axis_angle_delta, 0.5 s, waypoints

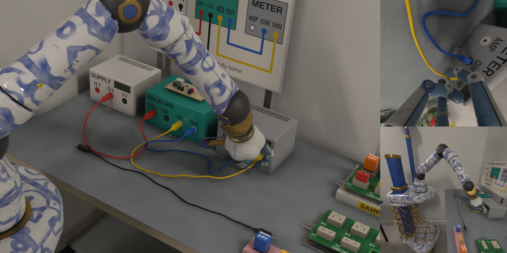R 609 -269 48, 52 0 -85, 85 0 52, 21, tips 0 27 108, 14 5 144, -14 4 144. Base. Camera -469 -754 863, 72 45 -53, 55 -83 6

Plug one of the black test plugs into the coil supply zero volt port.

position: 0.0 0.0 0.0; gripper: 3.3; thumb: 0.0 0.0 -0.1; index: 0.7 0.6 0.2; middle: -0.7 0.8 0.2
